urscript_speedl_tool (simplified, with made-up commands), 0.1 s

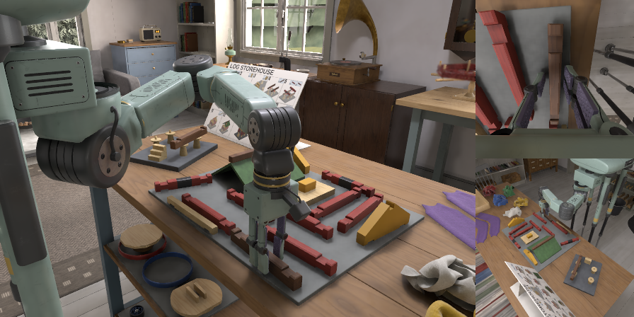R 58 420 576, 0 100 0, -81 0 -58, 34. Base. Camera 1253, 0 37 93, 100 0 0

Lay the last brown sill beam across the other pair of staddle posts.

speedl(in_tool([0.000, 0.000, 0.000, 0.00, 0.00, 0.00]), a=5)
rq_move(235)
set_base([0.000, 0.000, 0.00])
